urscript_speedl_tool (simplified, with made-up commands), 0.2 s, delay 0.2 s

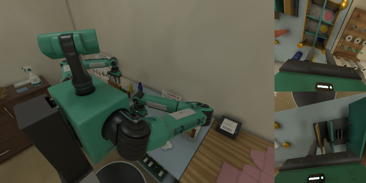R -20 704 654, -1 100 0, -72 -1 70, 24. L -223 592 1042, 2 100 2, -78 0 63, 38. Base. Camera 772, -3 56 83, 100 6 0

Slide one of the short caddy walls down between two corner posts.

right: speedl(in_tool([0.000, 0.000, 0.000, 0.00, 0.02, 0.00]), a=5)
right: rq_move(255)
left: speedl(in_tool([0.000, 0.000, 0.000, 0.00, 0.00, 0.00]), a=5)
left: rq_move(166)
set_base([0.000, 0.000, 0.00])
